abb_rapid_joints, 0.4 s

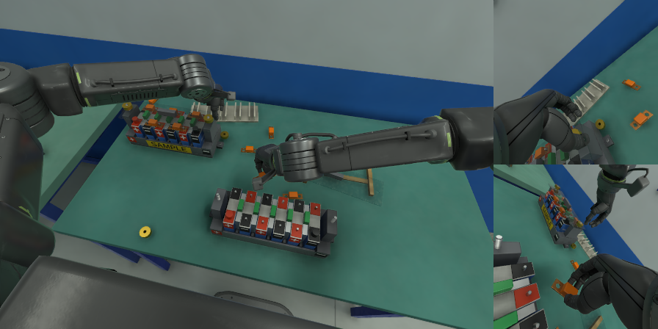R joints 93 22 -114 118 41 -57 82, 440 36 983, 1 0 -100, 83 56 0, 13, tips 13 25 104, 20 50 105, 5 51 105, -8 34 48, -18 35 43. L joints 87 47 -100 98 52 -61 69, 600 205 1016, -1 -1 -100, -100 -8 1, 28, tips 13 -19 105, 20 -59 105, 5 -60 105, -8 -33 55, -18 -33 50. Torso joints 808. Base. Head 12 55. Camera 125 16 1468, 56 12 -82, 21 -98 0
T_ROB_R: MoveAbsJ [92.8,21.8,-113.9,117.5,41.2,-57.1,81.8], vmax, fine, tool0;
T_ROB_R: g_MoveTo 13.3;
T_ROB_R: Set_thumb [12.7,25.0,104.1];
T_ROB_R: Set_index [20.3,50.5,105.4];
T_ROB_R: Set_middle [5.4,51.3,104.9];
T_ROB_R: Set_ring [-8.1,34.4,47.6];
T_ROB_R: Set_little [-18.0,34.6,43.3];
T_ROB_L: MoveAbsJ [87.5,47.0,-99.8,98.1,52.2,-61.0,68.9], vmax, fine, tool0;
T_ROB_L: g_MoveTo 28.2;
T_ROB_L: Set_thumb [12.9,-18.7,104.5];
T_ROB_L: Set_index [20.0,-59.2,105.0];
T_ROB_L: Set_middle [5.5,-59.8,105.4];
T_ROB_L: Set_ring [-8.3,-33.4,55.1];
T_ROB_L: Set_little [-18.0,-32.8,50.1];
Set_torso [808.4];
Set_base [0.0,0.0,0.0];
Set_head [12.1,54.9];

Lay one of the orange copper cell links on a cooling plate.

T_ROB_R: MoveAbsJ [95.6,11.9,-114.9,129.3,42.0,-81.0,114.0], vmax, fine, tool0;
T_ROB_R: g_MoveTo 0.4;
T_ROB_R: Set_thumb [14.5,38.6,99.8];
T_ROB_R: Set_index [18.9,42.7,102.7];
T_ROB_R: Set_middle [5.0,45.5,102.3];
T_ROB_R: Set_ring [-9.0,35.2,46.8];
T_ROB_R: Set_little [-18.0,35.3,42.6];
T_ROB_L: MoveAbsJ [87.6,46.0,-99.7,96.1,51.6,-62.4,70.7], vmax, fine, tool0;
T_ROB_L: Set_thumb [13.0,-18.5,104.5];
T_ROB_L: Set_middle [5.5,-59.9,105.4];
T_ROB_L: Set_ring [-8.4,-33.6,54.3];
T_ROB_L: Set_little [-17.4,-33.0,50.0];
Set_torso [807.3];
Set_base [0.1,0.1,0.0];
Set_head [12.2,54.9];
